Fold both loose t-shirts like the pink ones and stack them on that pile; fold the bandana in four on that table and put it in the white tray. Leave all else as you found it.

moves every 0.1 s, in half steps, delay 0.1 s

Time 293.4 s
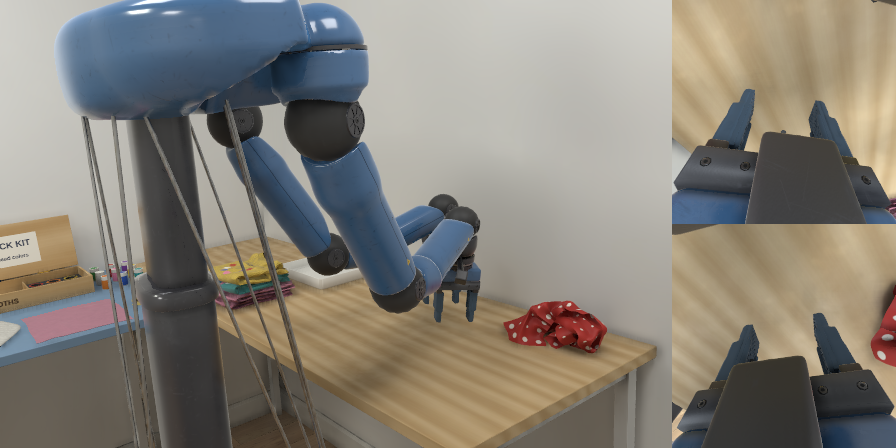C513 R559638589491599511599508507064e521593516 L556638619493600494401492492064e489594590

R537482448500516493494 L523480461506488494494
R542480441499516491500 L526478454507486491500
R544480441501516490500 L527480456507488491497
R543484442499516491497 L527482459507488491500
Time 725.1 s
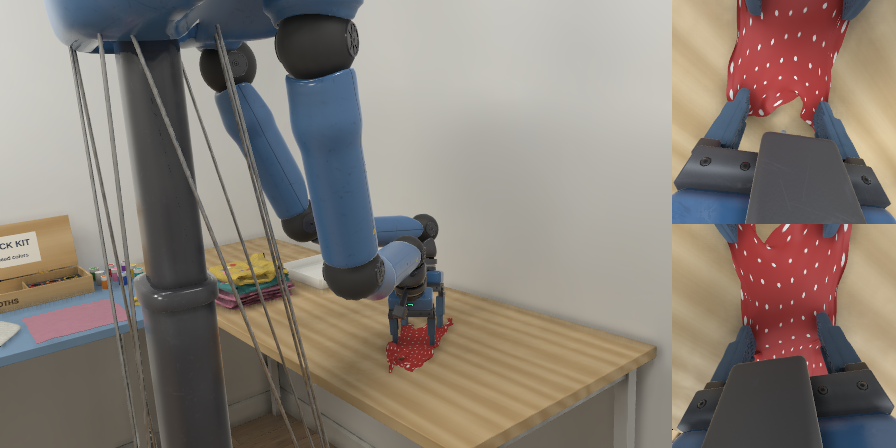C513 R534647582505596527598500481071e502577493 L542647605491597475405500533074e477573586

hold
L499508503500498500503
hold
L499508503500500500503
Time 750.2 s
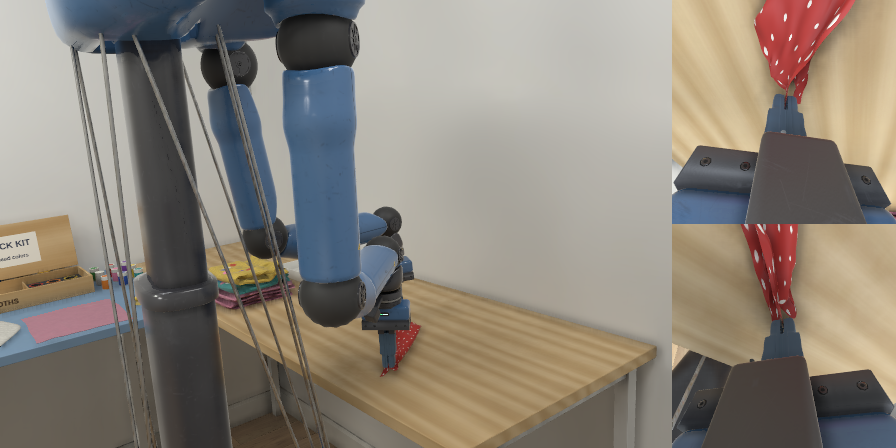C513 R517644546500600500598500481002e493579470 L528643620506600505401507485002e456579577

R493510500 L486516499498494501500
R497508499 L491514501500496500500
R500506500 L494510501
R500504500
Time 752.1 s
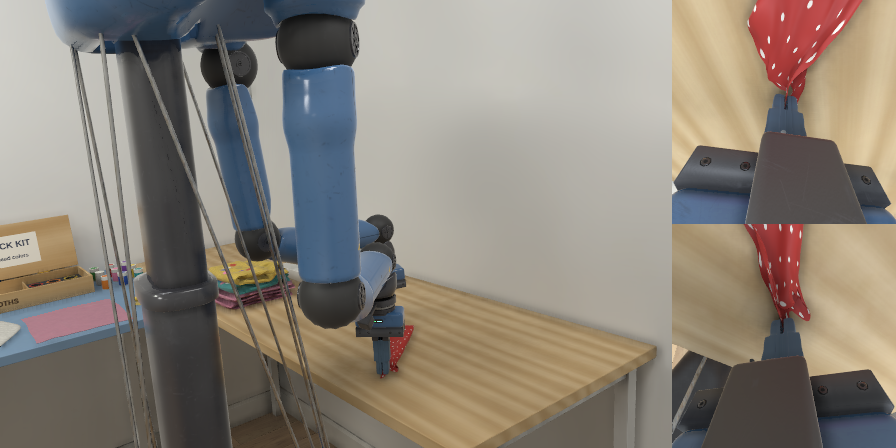C513 R514647545500600500598500482002e493579468 L523647619506600505402507480002e452579575

hold
R500498500500498500516 L500500500500500500516
hold
R500500500500500500500
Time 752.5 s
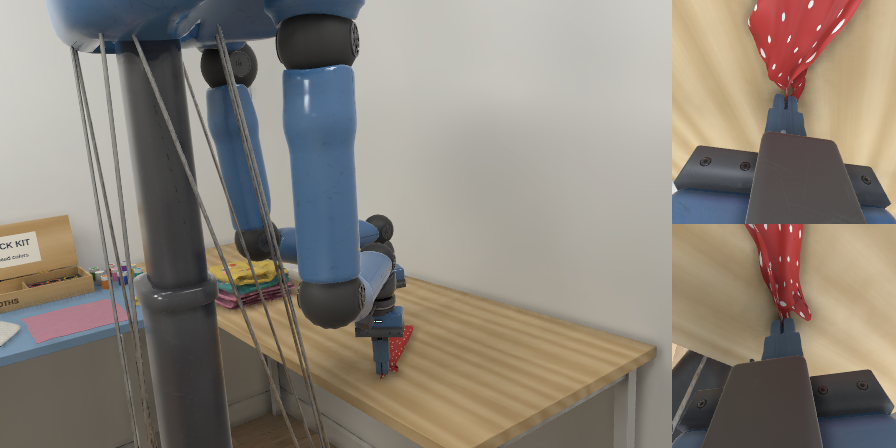C513 R514647545500600500598500483002e492579468 L523647619506600505402507480002e452579575

hold
hold
hold
R500494500500500500504 L500494500500500500505
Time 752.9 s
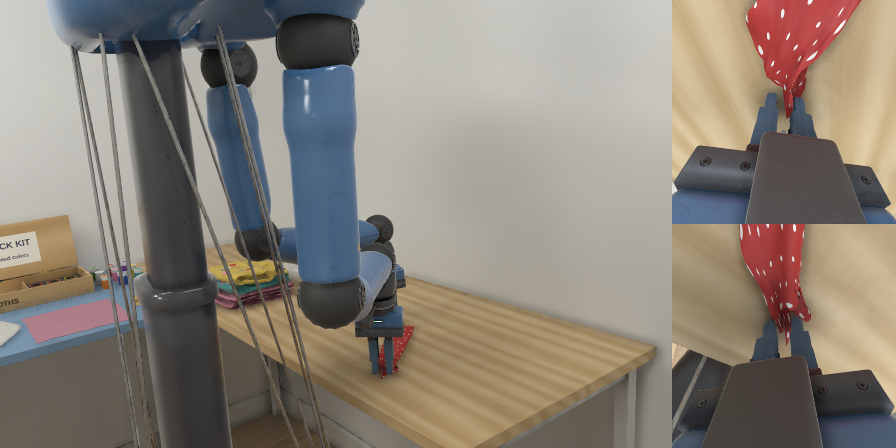C513 R514647545500600500598500483018e493579468 L523647619506600505402507480018e452579575

R500486500 L500486500
R500478500500496500504 L499476498498504501503
R499468498500490500500 L499468498497514502500
R499464498500486500500 L500464500497524502500
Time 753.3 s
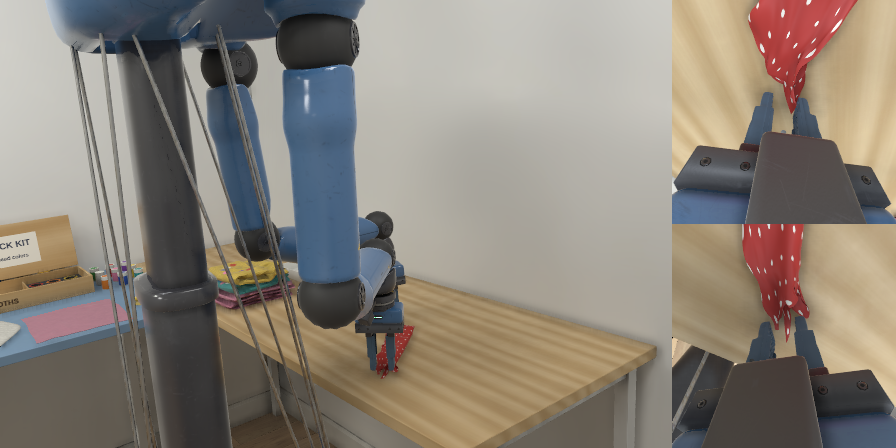C513 R514644545500600500599500484026e492579468 L523644619506600504402506481026e452579575

R500468500500482500500 L499468498496528505500
R500476500498482501503 L499476498496528505506
R501484502498482501500 L499484498495528503500
R501492502500482500500 L501490497495528503504
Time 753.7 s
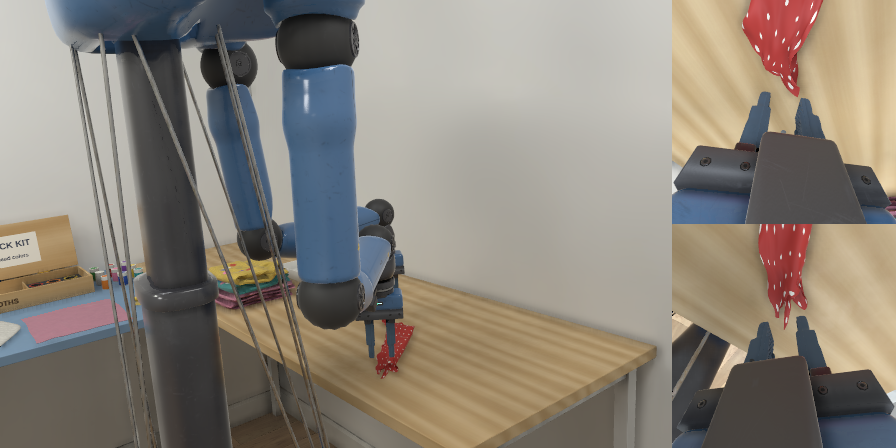C513 R514637545500600500600500496029e492579468 L523637619504600500400504501032e453579576

R501494502500482500500 L501494495496530505500
R501494502500482500500 L500494493496530505504
R502494503500480500500 L500494493495528503500
R503496505500480500503 L502494492495528503504
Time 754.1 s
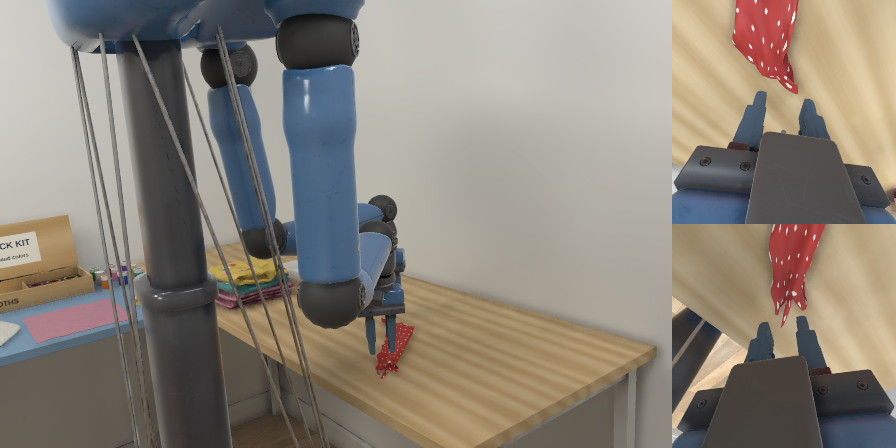C513 R514636545500600500599500510029e493579468 L523636618500600496403501523040e456579577

R504496507500482500500 L503496489496528505500
R504496507500482500500 L505496488496528505504
R504496507500482500500 L505496488495528503500
R504498507500482500500 L505496485495528503504
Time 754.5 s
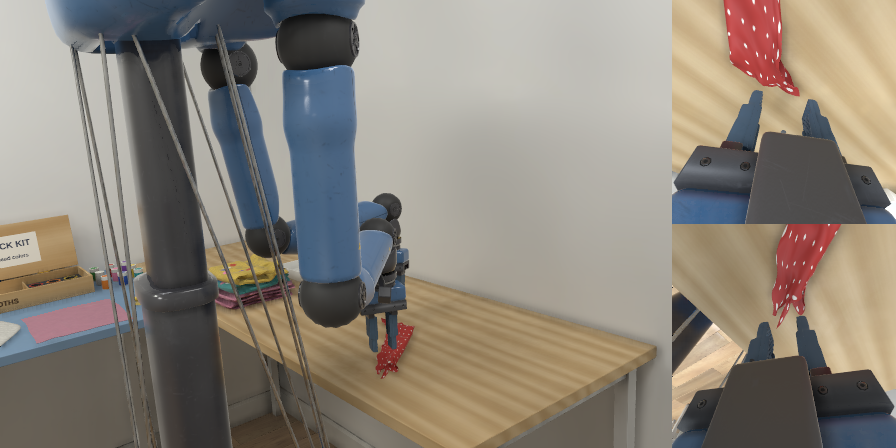C513 R515635546500600500597500525030e493579470 L524635616496600493410499544048e458578578

R505498509500482500500 L505498485495530503500
R505498509500482500500 L505498485496530505505
R506498510500482500500 L506498483496528505500
R506498510500482500500 L506498483495526503503
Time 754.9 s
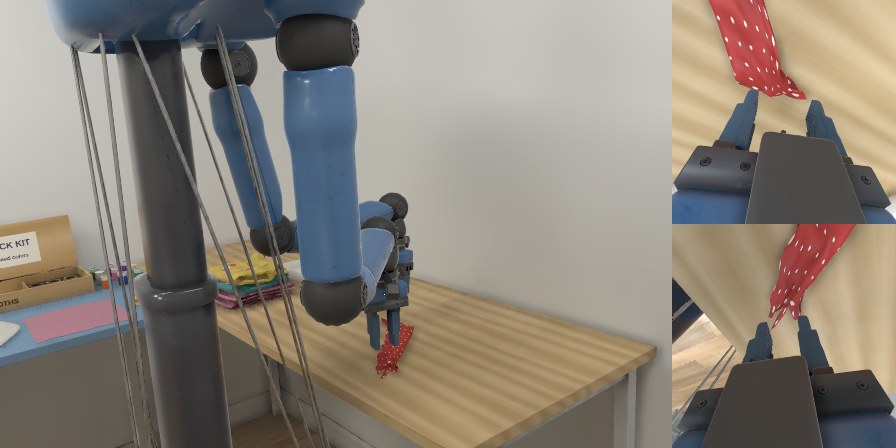C513 R516634548500600500592500538032e493579472 L525634613491599491422499563057e460578579

R505498509500484500500 L507498484495524503500
R504500507500488500500 L506498487497520502500
R503500505500492500500 L504498491497514502500
R502498503500494500500 L500500493498508501500
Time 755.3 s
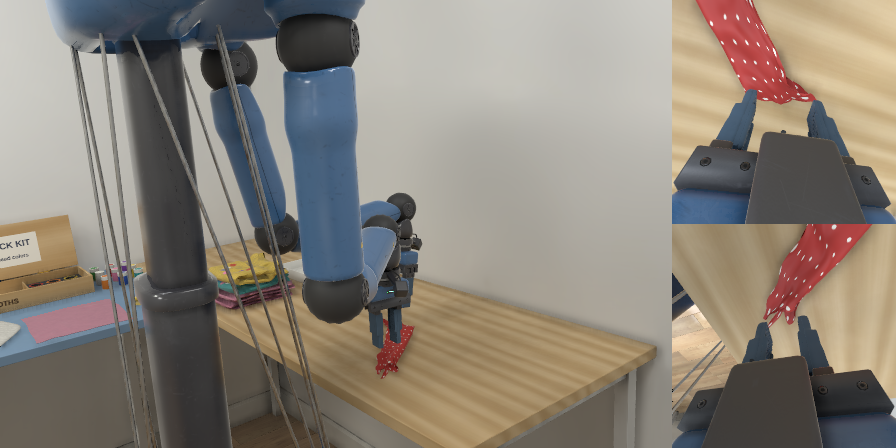C513 R517634550500600500587501549032e494579474 L526634609487599490435499576060e462578579

hold
R500500500
hold
hold
R500504500500496500503 L500504500500496500503
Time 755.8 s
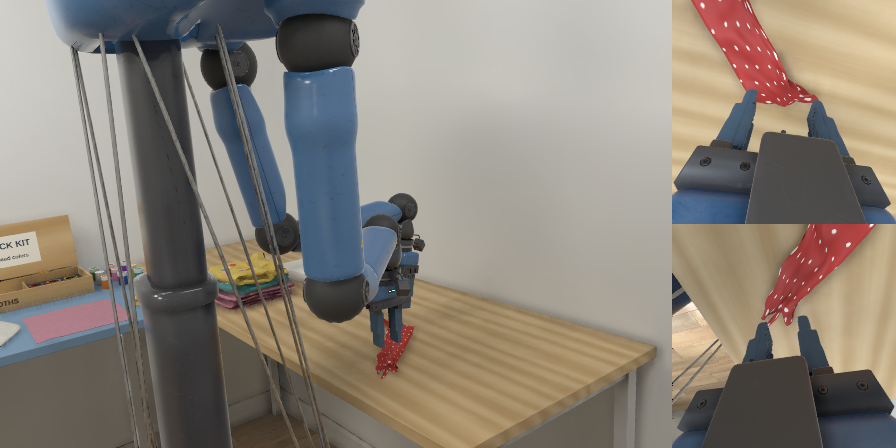C513 R517634551500600500586501551032e494579475 L526634608486598489438500578060e463578579

R502512499500492500500 L498510501500492500505
R502518499502486499500 L498516501500488500500
R502522499502482499500 L498520501500484500503
R500522500500480500500 L498524501500484500500
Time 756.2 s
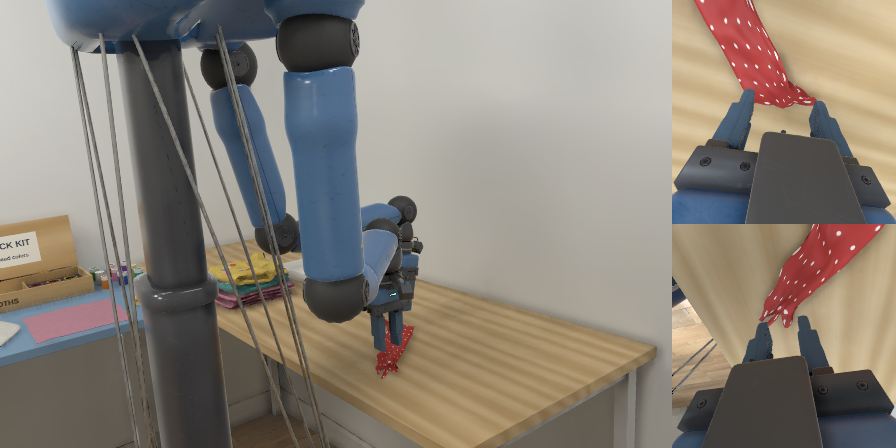C513 R517637551500600500582500557035e494579474 L526636608487598489434500575065e462578579

R500522500500482500500 L497524499500484500500
R500524500500488500500 L500522500500490500500
R500524500 L500522500
R500520500 L500520500
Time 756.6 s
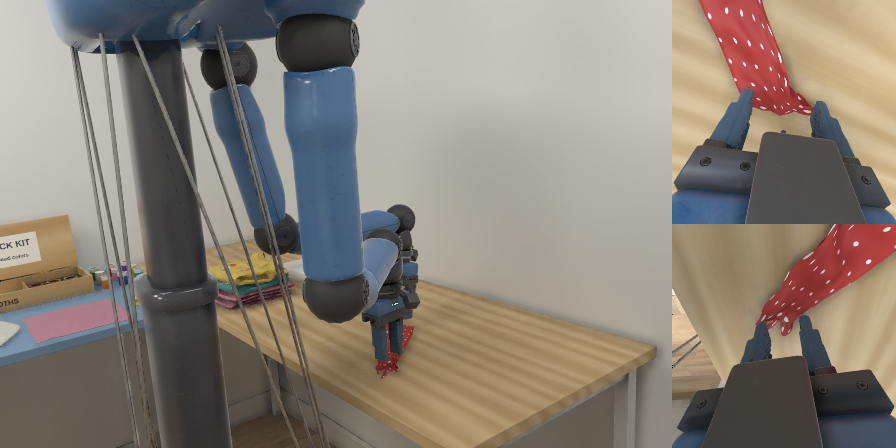C513 R518642551500600500575500567035e494579474 L526641608488598487426500567067e462578580

R500518500 L500518500
R500514500 L500514500
R500508500 L500510500
R499504498
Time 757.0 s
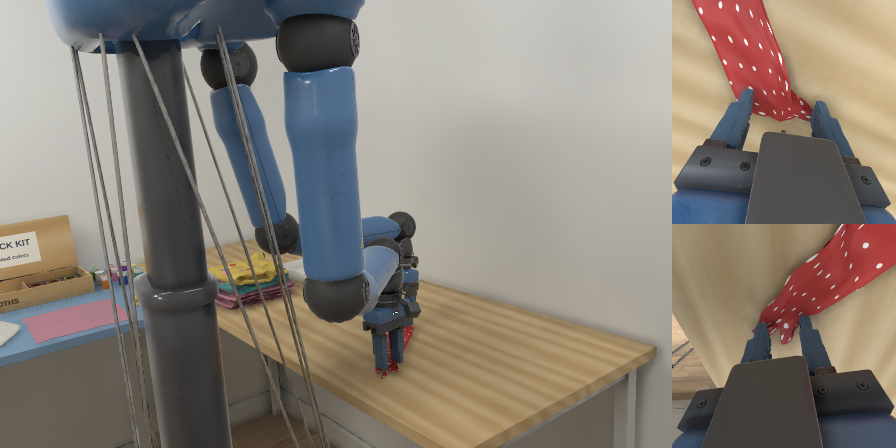C513 R518646551500600500574500567035e494579475 L526645608488598487426500567067e462578580

hold
hold
hold
R500504500 L499504498
R500510500 L499510498
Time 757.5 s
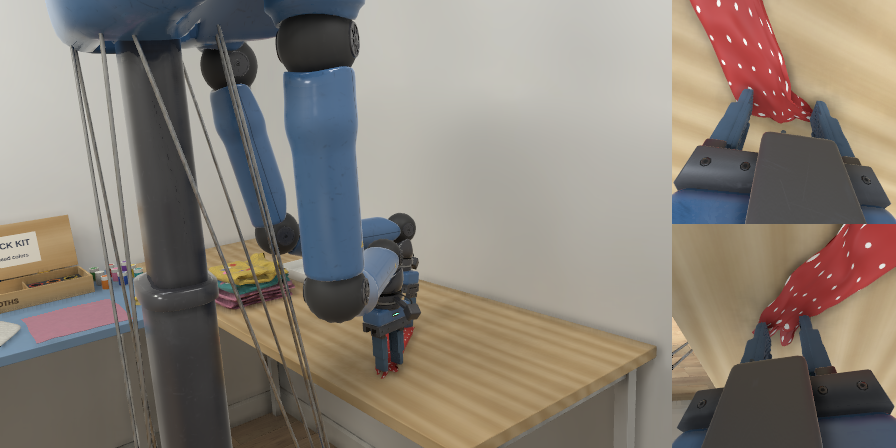C513 R518647551500600500574500567035e494579475 L526646608488598487426500567067e463578580

R498508501
L500502500
R500502500 L500502500
R500504500 L500502500
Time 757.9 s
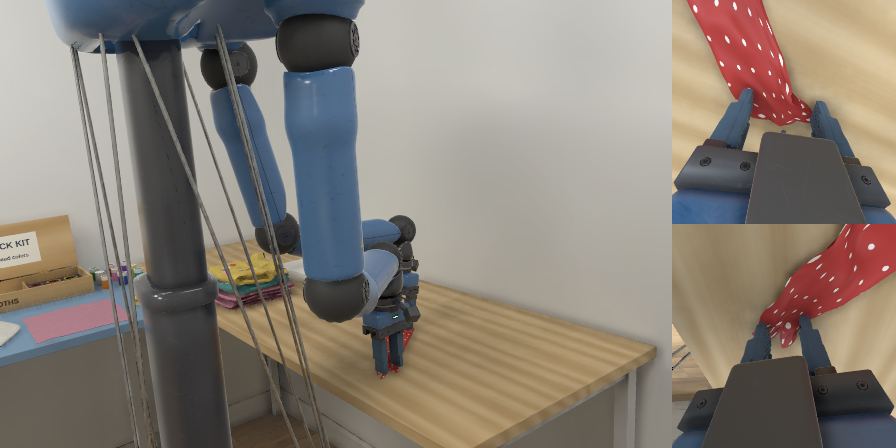C513 R517648551500600500574500567035e494579475 L526647608488598487426500567067e463578580

L500504500
R500506500
L500506500
R500506500500500500500
hold
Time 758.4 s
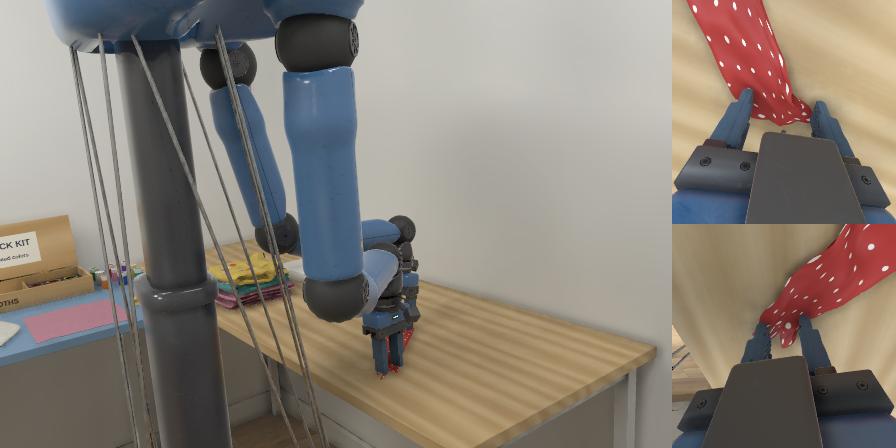C513 R517648551500600500574500567035e494579475 L526647608488598487426500567067e463578580

hold
R502506499498502501500
R502506499498506501500 L500504500499498498500
R502506499498510501503 L501504502499494498500
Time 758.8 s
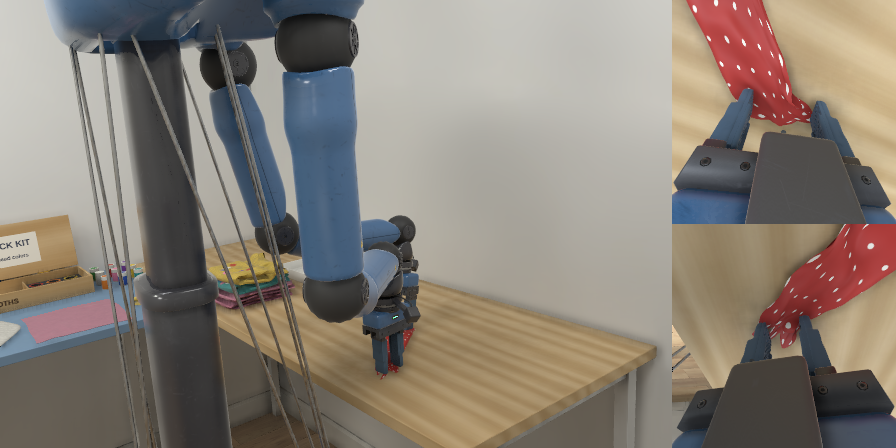C513 R517648551500600500575500566035e494579475 L526647608488599487426500567067e463578580

R503506498498514501500 L503506501498492501500
R505506497500518500504 L503506501498492501500
R504506495500518500500 L504506502500494500500
R504506495497516499506 L504506502500494500503
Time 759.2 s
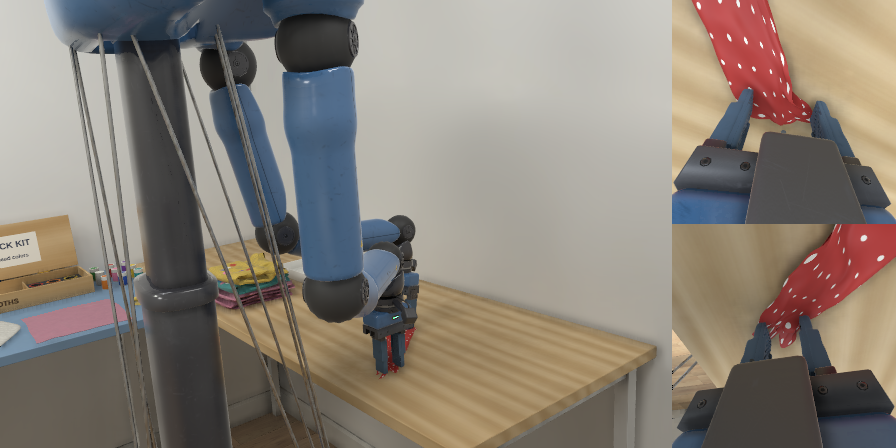C513 R518648551500600501582500557038e494579475 L526647609489599487422500563067e463578580

R504506495497516499500 L503506501497492499500
R505506497498516501500 L502506503497492499500
R505506497498514501500 L502508503500492500500
R505508497498514501504 L501508502500494500500
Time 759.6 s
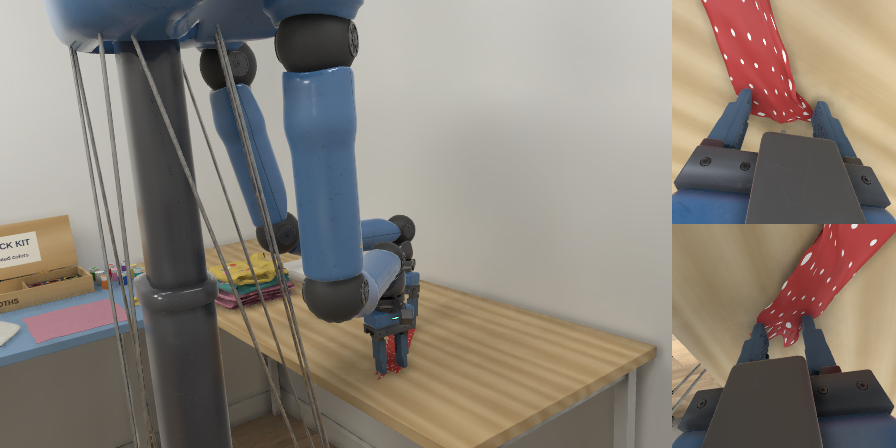C513 R519648550500600500588500547041e494579475 L527647609490599486419500559070e463577580

R504508495498514501500 L503508501498494501500
R504508495498514501503 L504508502498492501500
R504508495498514501500 L502508503499492498503
R504508495498512501503 L502506503499494498500
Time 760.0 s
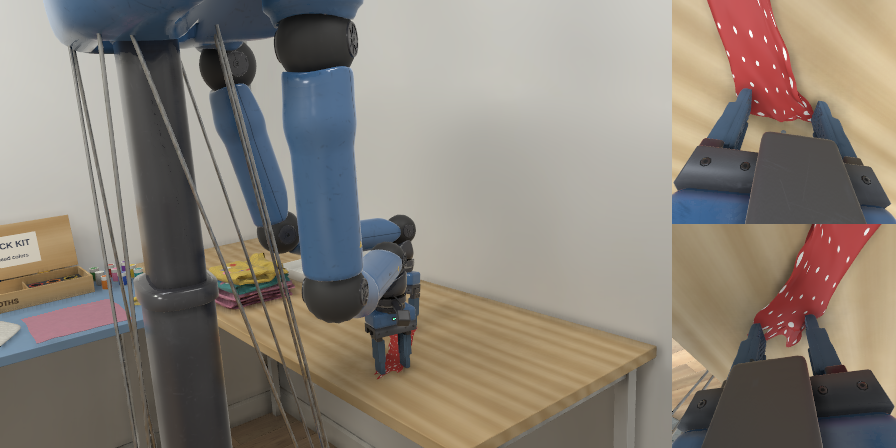C513 R519648550500600501592500539047e494579475 L528647609491598485416500554070e464577581

R504508495497512499500 L504508502500494500500
R505508497497510499500 L504508502498494501500
R505508497498508501500 L501506502497496499500
L501506502499498498500
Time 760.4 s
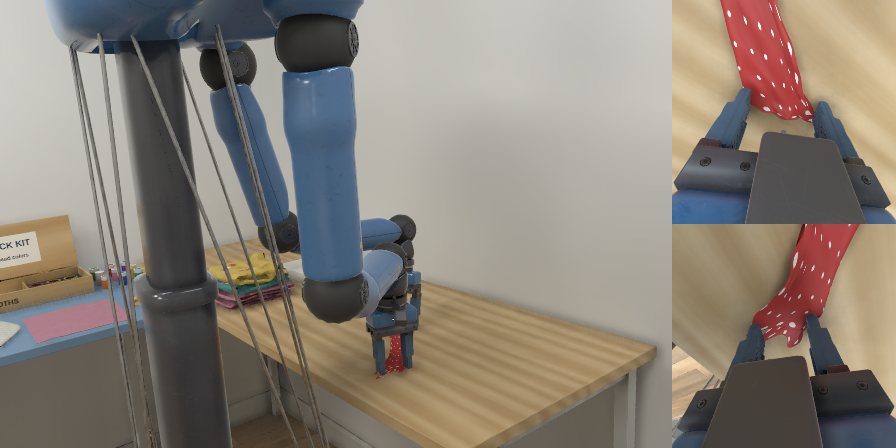C513 R520648549500600501595500531050e494579474 L528647610491598485414500550073e464577581

hold
hold
R501508497498502501503 L501508502499500498503
R503508498 L503508501497498499503
R503508498498504501507 L503508501497498499506
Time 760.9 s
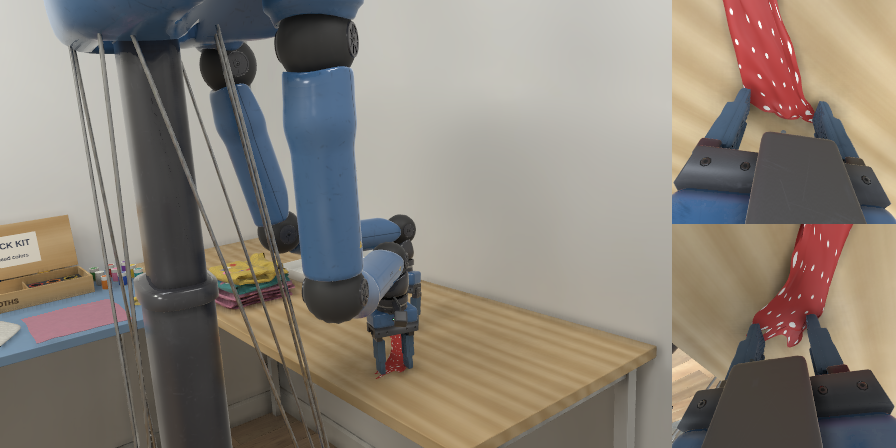C513 R520648549500600501595500530050e494579474 L528648610491599485413500549073e464577581

R505508497497508499500 L504510500499498498500
R508508498497508499511 L506510499499496498509
R508510498498508501500 L504508500499496498500
L504508500497496499500
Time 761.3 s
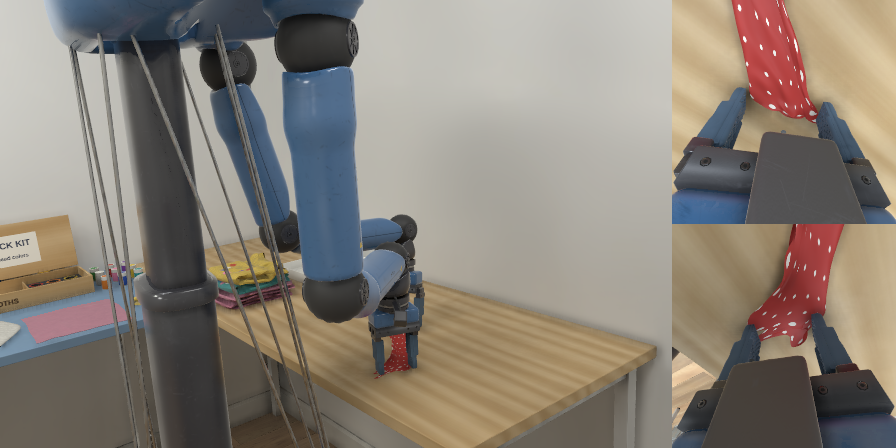C513 R521648549500600500597500526060e494579475 L529648610491599485412499547083e465577581

R505508497498504501500
R505508497498504501500 L503510498
L503510498498500497500
R502508496498500501503
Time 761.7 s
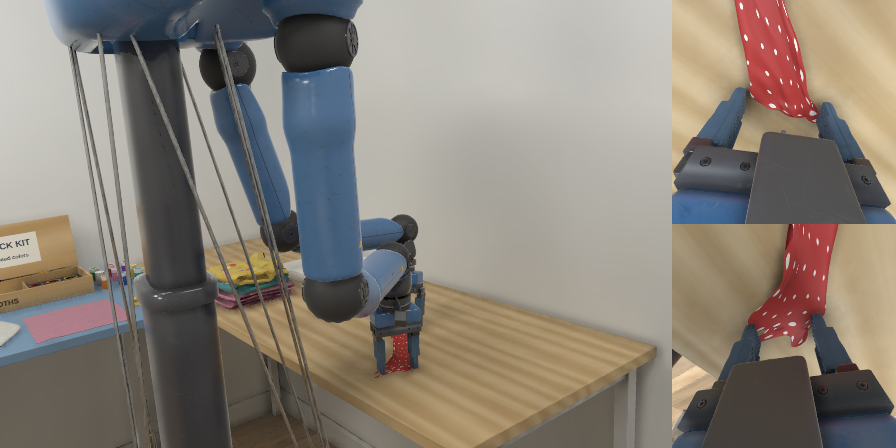C513 R522648549500600501597500523061e494579475 L529648610491598485411499546083e466577582

hold
hold
hold
hold
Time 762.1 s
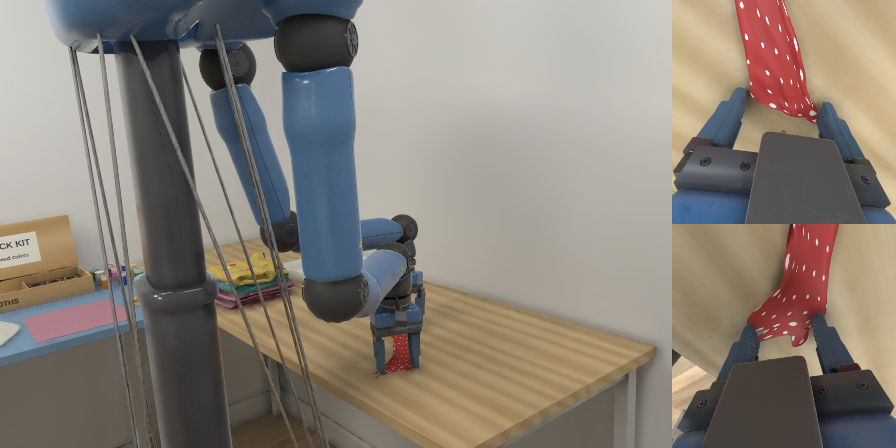C513 R522648549500600501597500523063e494579475 L530648610491599485411499545083e465577582

hold
L502492499
L502480496
L502466487501496497503
L499456475503492498485
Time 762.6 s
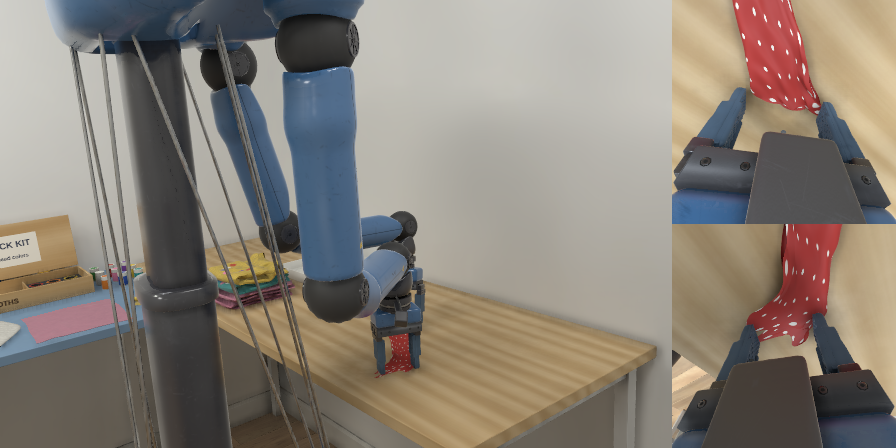C513 R522648549500600501597500523063e494579475 L530645609492599485411500545082e465577581

L495464461503488498500
L494480450505484497460
L495492445510480497460
L496498442510478497460
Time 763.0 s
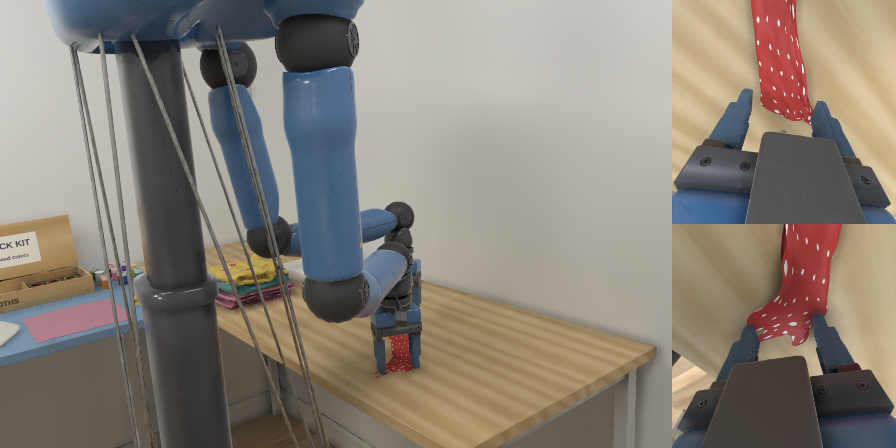C513 R522648549500600501597500523063e494579475 L529638600496599489406500535061e459578577

L494500443510478497466
L494502443510478497500
L494508450507482496500
L494512459505486497500
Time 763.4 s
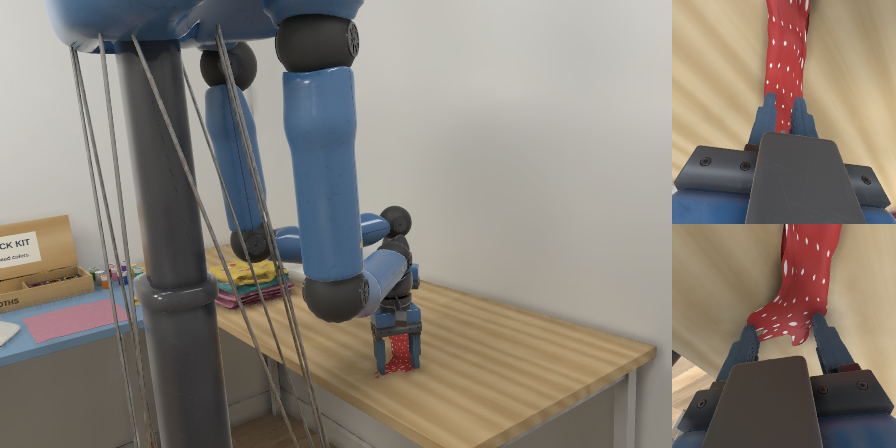C513 R522648549500600501597500523063e494579475 L527638587500600496402501519020e450579573

L498512469503488498500
L498508478502492499500
L500504488502496499500
hold
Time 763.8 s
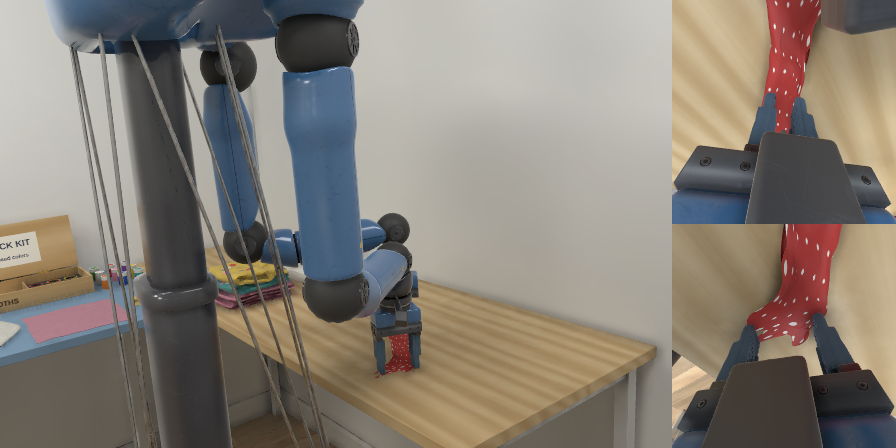C513 R522648549500600501597500523063e494579475 L526640581502600499401502512020e447579572

hold
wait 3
L503502501
hold
hold
